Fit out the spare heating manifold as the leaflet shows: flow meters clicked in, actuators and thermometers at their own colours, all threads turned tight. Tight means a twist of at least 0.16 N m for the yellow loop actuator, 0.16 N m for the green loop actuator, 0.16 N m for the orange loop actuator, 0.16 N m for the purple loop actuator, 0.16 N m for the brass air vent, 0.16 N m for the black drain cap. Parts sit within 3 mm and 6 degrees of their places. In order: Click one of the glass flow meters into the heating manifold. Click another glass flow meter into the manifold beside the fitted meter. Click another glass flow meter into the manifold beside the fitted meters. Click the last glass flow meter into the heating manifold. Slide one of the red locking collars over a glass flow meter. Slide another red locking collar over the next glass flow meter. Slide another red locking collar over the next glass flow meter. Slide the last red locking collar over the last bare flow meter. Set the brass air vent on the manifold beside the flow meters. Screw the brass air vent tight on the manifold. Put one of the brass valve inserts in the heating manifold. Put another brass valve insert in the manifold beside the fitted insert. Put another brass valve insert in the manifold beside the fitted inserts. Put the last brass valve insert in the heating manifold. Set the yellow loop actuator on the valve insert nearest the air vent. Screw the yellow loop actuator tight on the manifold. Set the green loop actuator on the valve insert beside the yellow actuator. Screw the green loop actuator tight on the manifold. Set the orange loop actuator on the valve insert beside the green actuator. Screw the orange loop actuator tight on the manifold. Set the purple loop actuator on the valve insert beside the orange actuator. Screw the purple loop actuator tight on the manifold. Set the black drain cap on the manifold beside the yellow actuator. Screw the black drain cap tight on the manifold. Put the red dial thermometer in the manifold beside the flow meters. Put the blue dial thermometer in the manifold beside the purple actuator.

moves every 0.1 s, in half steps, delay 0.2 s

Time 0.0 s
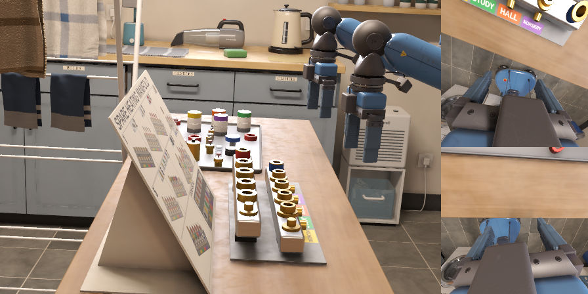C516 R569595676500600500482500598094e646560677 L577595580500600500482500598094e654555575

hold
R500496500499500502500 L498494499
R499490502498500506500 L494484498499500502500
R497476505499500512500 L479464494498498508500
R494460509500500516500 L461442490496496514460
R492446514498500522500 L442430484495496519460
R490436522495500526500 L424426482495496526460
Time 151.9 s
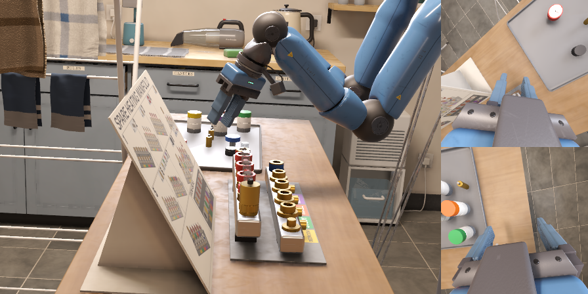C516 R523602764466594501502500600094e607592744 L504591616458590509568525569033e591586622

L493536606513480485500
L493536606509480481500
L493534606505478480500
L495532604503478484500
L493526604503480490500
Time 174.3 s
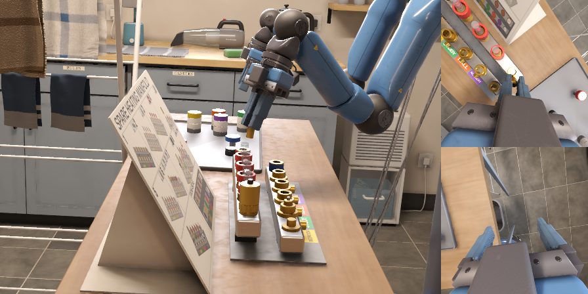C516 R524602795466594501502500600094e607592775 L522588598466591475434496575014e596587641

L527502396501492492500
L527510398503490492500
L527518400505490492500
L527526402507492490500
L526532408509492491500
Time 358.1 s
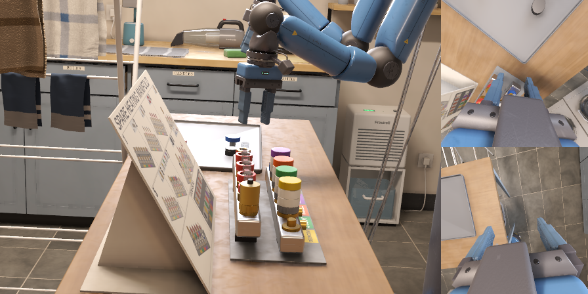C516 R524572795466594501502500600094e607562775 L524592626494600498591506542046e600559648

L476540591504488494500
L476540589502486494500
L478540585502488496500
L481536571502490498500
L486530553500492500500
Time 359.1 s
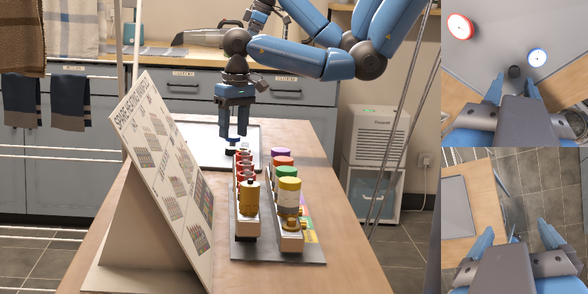C516 R524572795466594501502500600094e607562775 L514609661500600499582500557046e594557659

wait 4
L500504500
L498510500
L498520500
L498532500
L500540500
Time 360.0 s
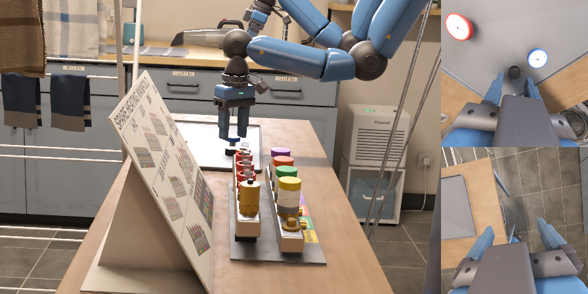C516 R524572795466594501502500600094e607562775 L514611661500600500582500557046e594557659

L502536500
L502524500
L500512500
L500504500
hold
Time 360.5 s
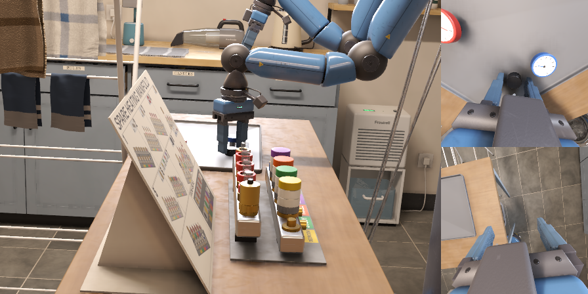C516 R524572795466594501502500600094e607562775 L514620661500600500582500557046e594557659

L500500500500498500460
L500500500500498500460
L500500500500500500460
hold
hold
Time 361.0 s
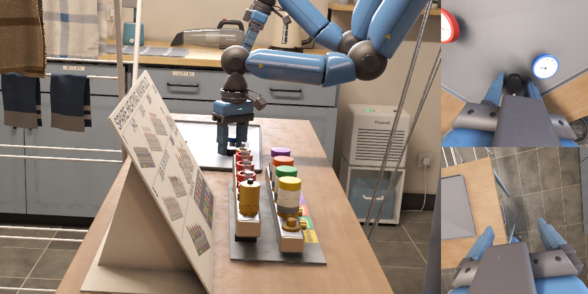C516 R524572795466594501502500600094e607562775 L514620661500600500582500558046e593557659

L500498500500500500465
hold
hold
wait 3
L502492496
L503480490500496500500
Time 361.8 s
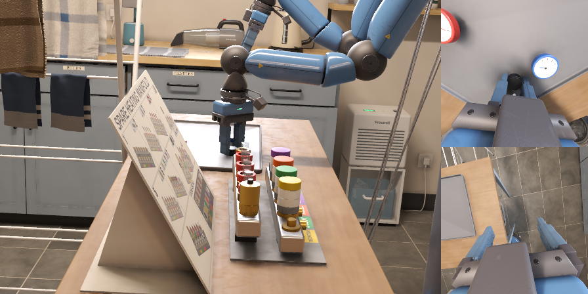C516 R524572795466594501502500600094e607562775 L514620661500600500582500558030e593557659

L506460474500490500500
L509442459500484500500
L512434441500476504500
L513434427500472506500
L514436419499470510500
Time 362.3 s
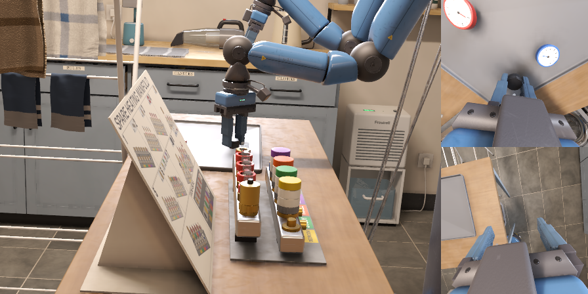C516 R524572795466594501502500600094e607562775 L515612656500600500577500563030e595558658

L512436417499468514500
L512438419497468518500
L509440420497470520500
L511438421497470518500
L512436419497468516500
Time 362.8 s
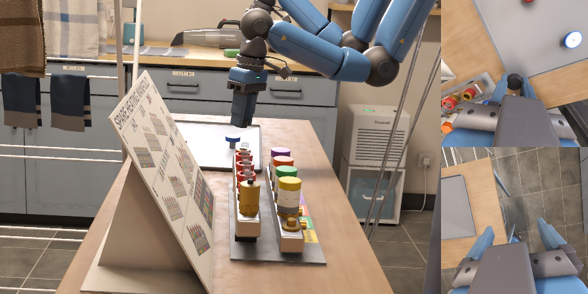C516 R524572795466594501502500600094e607562775 L518594634488599498556509583030e600560651

L512436417497468514500
L514438415497468510500
L516444413500468506500
L516454411502466504500
L516474411502466502500
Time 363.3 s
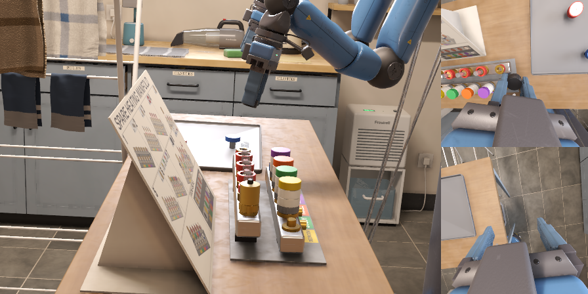C516 R524572795466594501502500600094e607562775 L521577611475596490527517595030e600559645

L518490411504466500500
L518498409504466500500
L518500409504466498500
L520498411506466498500
L520498411506466496500
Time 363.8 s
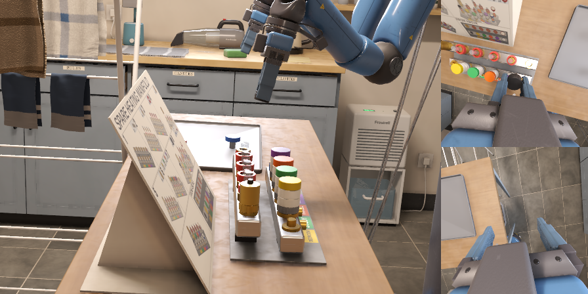C516 R524572795466594501502500600094e607562775 L526570586478596485495514599030e596555634

L520500411508466497500
L520500413508466495500
L520500417511466493500
L519498423513468491500
L519498427515470489500
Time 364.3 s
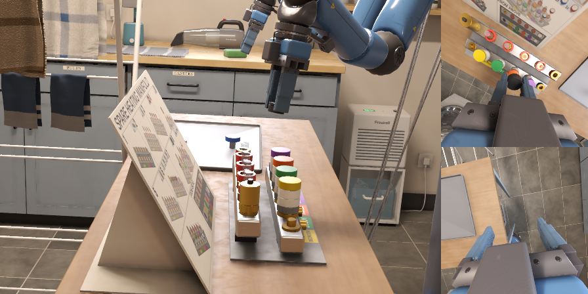C516 R524572795466594501502500600094e607562775 L531571562486598487463507593030e592547620

L517498433515472487500
L516498445511478491500
L513498457506482494500
L508498474504490496500
L503498488502496498500
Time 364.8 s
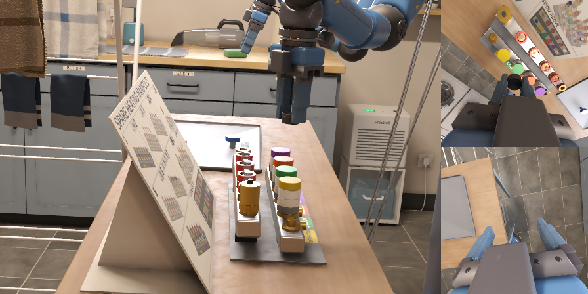C516 R524572795466594501502500600094e607562775 L536571543498600498440500580030e587531603

hold
hold
L500498500
hold
B500501500
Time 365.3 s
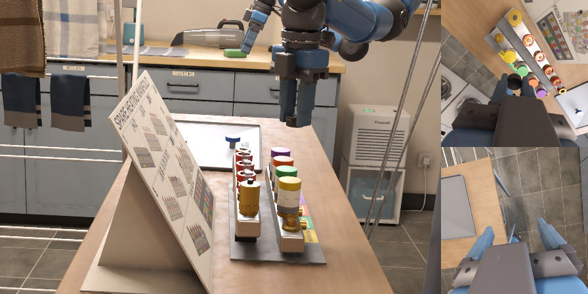C516 R524572795466594501502500600094e607562775 L537571539500600500436500577030e586527600

B500508500
B500520500
B500531500
B501538500
B501540500
B500536500
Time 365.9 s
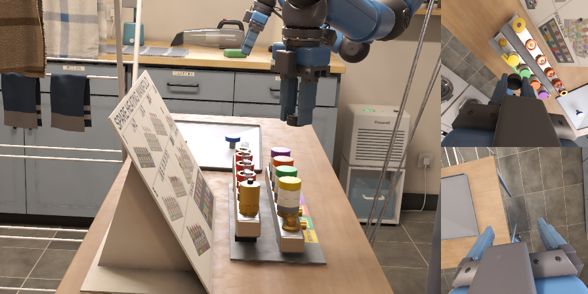C516 R524573789466594500502501600094e607562767 L537569533500600499436500577030e586527592

B500526500
B500513499
hold
hold
hold
